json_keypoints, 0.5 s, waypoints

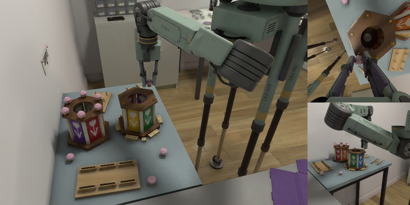R 482 -160 178, 0 0 -100, 71 -70 0, 24. Base. Camera 958 420 617, -53 -61 -59, -76 66 -1
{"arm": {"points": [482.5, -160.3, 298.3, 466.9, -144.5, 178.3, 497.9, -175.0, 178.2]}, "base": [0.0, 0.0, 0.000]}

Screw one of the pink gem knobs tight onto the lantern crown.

{"arm": {"points": [487.3, -154.6, 287.7, 480.0, -147.0, 167.8, 494.3, -161.0, 167.7]}, "base": [-0.4, 0.2, 0.000]}
